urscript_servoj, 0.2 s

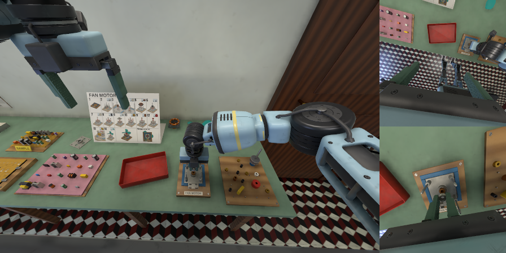R joints 106 10 -112 90 -90 69 -100, 445 -6 87, 0 -1 -100, 0 -100 1, 17. L joints 130 44 -74 108 118 -115 72, 377 212 463, 0 0 -100, 0 -100 0, 110. Torso joints 479. Base. Head 2 42. Camera 146 3 607, 74 3 -67, 3 -100 0
servoj([1.8577, 0.1667, -1.9502, 1.5678, -1.5681, 1.2017, -1.7445]) # right
rq_move(216) # right
servoj([2.2667, 0.7740, -1.2835, 1.8779, 2.0659, -1.9992, 1.2600]) # left
rq_move(0) # left
set_torso([0.479])
set_base([0.000, 0.000, 0.0000])
set_head([0.0339, 0.7342])

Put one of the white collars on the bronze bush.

servoj([1.8393, 0.1619, -1.9601, 1.5556, -1.5839, 1.1866, -1.7440]) # right
rq_move(230) # right
servoj([2.2662, 0.7749, -1.2835, 1.8781, 2.0658, -1.9989, 1.2593]) # left
set_base([0.000, 0.000, 0.0002])
